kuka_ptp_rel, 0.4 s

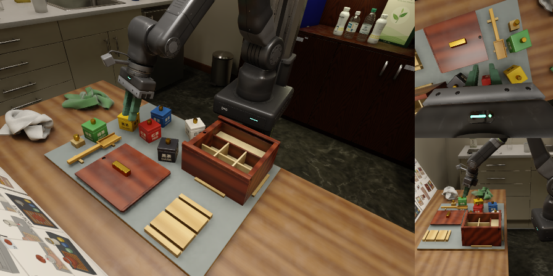R joints 14 36 96 -3 29 5, 549 -200 138, 31 -11 -94, -29 -96 1, 24. Torso joints 486. Base. Camera 974 274 539, -70 -36 -61, -51 86 8

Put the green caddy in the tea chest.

PTP_REL {A1 8.98, A2 4.82, A3 -6.49, A4 6.22, A5 -5.03, A6 -10.08}
